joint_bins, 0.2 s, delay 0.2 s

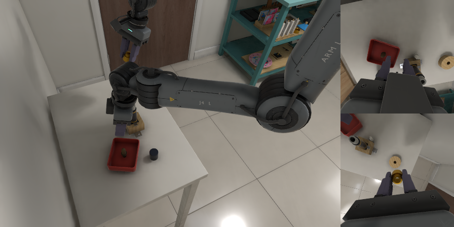R joints 61 40 -103 107 -50 -42 -89, 400 -147 189, 28 7 -96, 77 -61 18, 29. L joints 3 7 -27 84 -13 -74 39, 432 98 103, 18 -2 -98, -2 -100 2, 36. Torso joints 673. Base. Camera 365 566 726, -12 -63 -77, -99 12 6

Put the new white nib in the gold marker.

128 128 128 128 128 128 128 0 142 112 127 96 141 129 140 109 128 128 128 128
